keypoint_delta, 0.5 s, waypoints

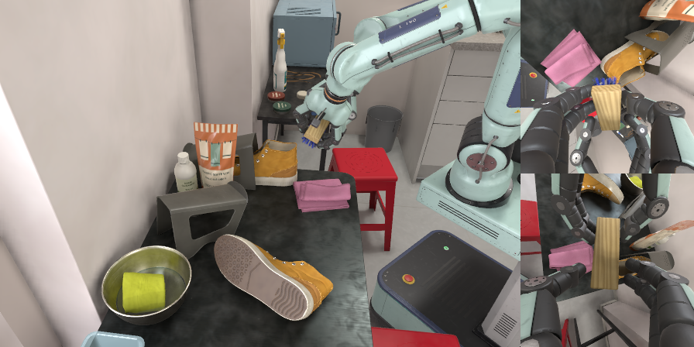R 177 546 1007, -50 78 -38, -86 -37 36, 65, tips 0 -48 177, 15 40 178, -15 40 178. L 149 548 933, -16 87 46, -85 -36 38, 37, tips 0 30 176, 15 -30 178, -15 -29 178. Camera 771, 0 59 81, 100 0 0

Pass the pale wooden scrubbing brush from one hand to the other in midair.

R501500500465484514533514486t500521500i500484500m500484500 L500500500512505494487495506t500460480i500534486m500533487
